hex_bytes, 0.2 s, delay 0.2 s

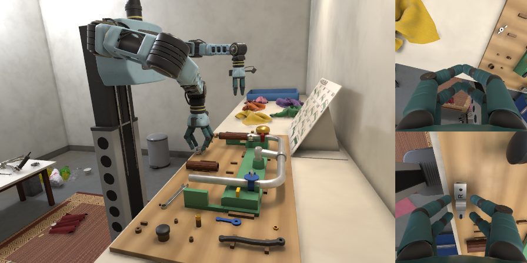R -11 315 939, -1 100 -1, 91 0 -41, 32, tips 19 -24 131, 19 24 131, -19 24 131, -19 -24 131. L 208 160 1300, 0 100 0, -5 0 -100, 0, tips 19 7 128, 19 -3 126, -19 -4 126, -19 6 127. Base. Camera 364, -2 26 96, 100 6 0

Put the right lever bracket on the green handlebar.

7FC7FC806800800800B7E800800800800800800800800800800800800800800800800800800FFF80089F86A8007318AF80072F8B18008D18B1800800800
